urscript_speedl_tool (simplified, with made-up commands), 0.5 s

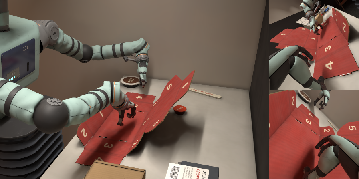R -28 641 1026, 2 100 3, 61 -4 80, 37, tips 12 5 95, 13 73 95, 5 37 62. L 36 617 1297, 4 97 -26, -13 26 96, 36, tips 13 -6 95, 13 -73 95, 5 -36 62. Base. Camera 1467, 0 44 90, 100 0 0

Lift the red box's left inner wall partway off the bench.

right: speedl(in_tool([-0.035, -0.013, 0.000, 0.01, 0.01, -0.01]), a=5)
right: rq_move(138)
right: set_thumb([0.000, 0.000, 0.000])
right: set_index([0.000, 0.000, 0.000])
right: set_middle([0.000, 0.000, 0.000])
left: speedl(in_tool([0.000, 0.000, 0.000, 0.00, 0.00, 0.00]), a=5)
left: rq_move(140)
left: set_thumb([0.000, 0.000, 0.000])
left: set_index([0.000, 0.000, 0.000])
left: set_middle([0.000, 0.000, 0.000])
set_base([0.000, 0.000, 0.000])
